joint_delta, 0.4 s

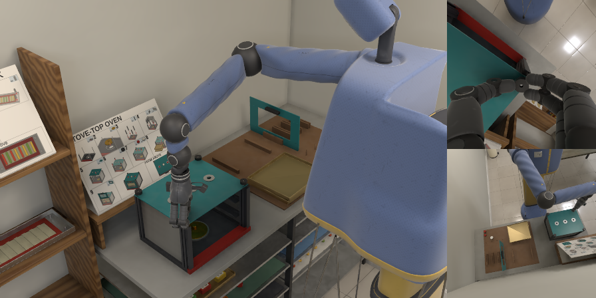R joints 85 -8 -100 95 -81 -6 70, 544 301 224, 0 1 -100, -55 84 1, 15, tips 0 -22 159, 15 17 159, -15 15 160. Torso joints 904. Base. Camera -581 1253 1440, 59 -60 -54, -72 -69 -2

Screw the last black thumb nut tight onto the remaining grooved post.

R507499495505501505924485t500515493i500482488m500487492 T498 B500500500
